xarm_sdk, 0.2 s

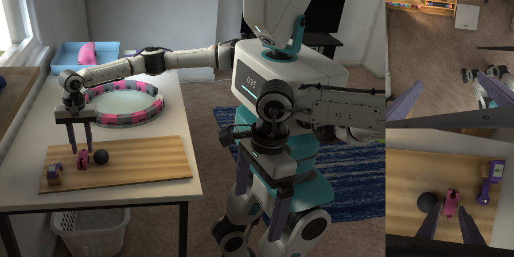R 619 -289 74, -1 0 -100, 97 -23 -1, 41. L 320 353 276, 0 0 -100, 0 -100 0, 128. Base. Camera 663 816 821, -33 -78 -53, -93 36 3
right.set_servo_cartesian([618.7, -288.9, 73.9, -179.2, 0.3, 76.5])
right.set_gripper_position(271)
left.set_servo_cartesian([319.6, 353.0, 275.8, -179.9, 0.0, 0.0])
left.set_gripper_position(850)
base.move(0.0, 0.0, 0.0)

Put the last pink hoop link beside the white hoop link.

right.set_servo_cartesian([619.8, -288.6, 72.3, -179.7, 0.2, 76.5])
left.set_servo_cartesian([319.3, 352.8, 275.9, -180.0, 0.0, 0.0])
